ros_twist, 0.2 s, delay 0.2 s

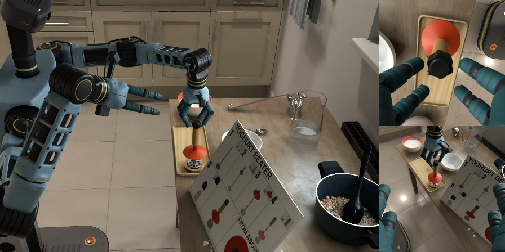R 370 -268 1216, 52 64 -57, 81 -57 11, 112, tips 19 -66 131, 19 66 131, -19 66 131, -19 -66 131. L 559 24 949, 0 0 -100, -99 -13 0, 38, tips 19 27 131, 19 -28 131, -19 -23 130, -19 23 130. Base. Camera 403 -1181 1778, 9 81 -58, 100 -9 3

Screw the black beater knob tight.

right_twist: {linear: {x: 0.000, y: 0.000, z: 0.000}, angular: {x: 0.00, y: 0.00, z: 0.00}}
right_gripper: {position: 0.112}
right_thumb: {thumb_x: 0.000, thumb_y: 0.000, thumb_z: 0.000}
right_index: {index_x: 0.000, index_y: 0.000, index_z: 0.000}
right_middle: {middle_x: 0.000, middle_y: 0.000, middle_z: 0.000}
right_ring: {ring_x: 0.000, ring_y: 0.000, ring_z: 0.000}
left_twist: {linear: {x: -0.017, y: -0.033, z: -0.001}, angular: {x: 0.01, y: 0.00, z: 2.24}}
left_gripper: {position: 0.037}
left_thumb: {thumb_x: 0.000, thumb_y: 0.000, thumb_z: 0.000}
left_index: {index_x: 0.000, index_y: 0.000, index_z: 0.000}
left_middle: {middle_x: 0.000, middle_y: -0.005, middle_z: 0.004}
left_ring: {ring_x: 0.000, ring_y: 0.000, ring_z: 0.000}
cmd_vel: {linear: {x: 0.000, y: 0.000}, angular: {z: 0.00}}
